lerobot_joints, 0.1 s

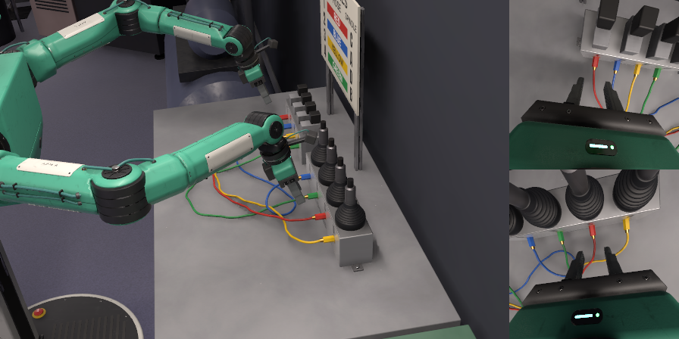R joints 94 34 -97 72 -98 71 -140, 795 -243 130, 34 1 -94, 0 -100 -1, 40. L joints 100 36 -108 71 90 -65 37, 796 283 129, 34 0 -94, 0 -100 0, 40. Torso joints 605. Base. Camera 599 -1456 1035, 7 83 -56, 99 -13 -8
{"right_j1.pos": 94.3, "right_j2.pos": 33.5, "right_j3.pos": -97.1, "right_j4.pos": 71.5, "right_j5.pos": -97.6, "right_j6.pos": 70.7, "right_j7.pos": -139.9, "right_grip.pos": 36, "left_j1.pos": 100.2, "left_j2.pos": 35.6, "left_j3.pos": -107.9, "left_j4.pos": 70.9, "left_j5.pos": 89.9, "left_j6.pos": -65.1, "left_j7.pos": 36.7, "left_grip.pos": 36, "t1.pos": 605.3, "forward.pos": 0.0, "left.pos": 0.0, "turn_left.pos": 0.0}

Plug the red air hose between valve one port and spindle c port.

{"right_j1.pos": 97.7, "right_j2.pos": 36.0, "right_j3.pos": -96.2, "right_j4.pos": 76.7, "right_j5.pos": -96.3, "right_j6.pos": 74.6, "right_j7.pos": -138.0, "right_grip.pos": 36, "left_j1.pos": 103.7, "left_j2.pos": 38.3, "left_j3.pos": -106.6, "left_j4.pos": 76.2, "left_j5.pos": 90.2, "left_j6.pos": -69.1, "left_j7.pos": 38.5, "left_grip.pos": 36, "t1.pos": 605.3, "forward.pos": 0.1, "left.pos": 0.0, "turn_left.pos": 0.0}
